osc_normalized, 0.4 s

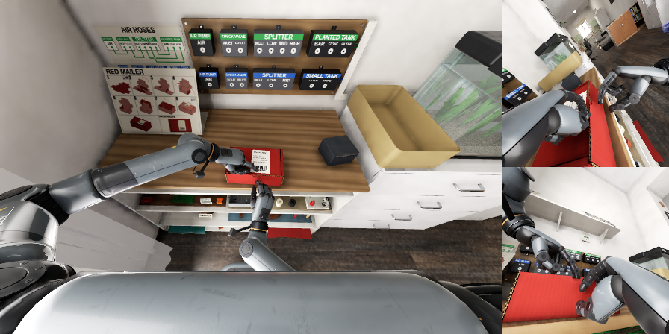R 436 -22 837, 94 16 -30, 34 -48 81, 6, tips 17 30 123, 25 63 125, 6 44 75, -13 40 67. L 487 44 866, 4 -21 -98, -18 96 -21, 0, tips 35 -77 95, 30 -114 119, 6 -40 65, -13 -38 60. Base. Head 0 55. Camera 118 3 1425, 58 0 -82, 0 -100 0

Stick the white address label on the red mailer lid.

[0.000, -0.003, 0.000, 0.000, 0.000, 0.000, 0.86, 0.000, 0.000, 0.000, 0.000, 0.000, 0.000, 0.000, 0.000, 0.000, 0.000, 0.000, 0.000, 0.003, -0.002, -0.004, 0.007, 0.007, -0.002, 1.00, 0.000, 0.000, 0.000, -0.005, 0.030, 0.013, 0.000, 0.000, 0.000, 0.000, 0.000, 0.000, 0.000, 0.000, -0.001, 0.000, 0.000]
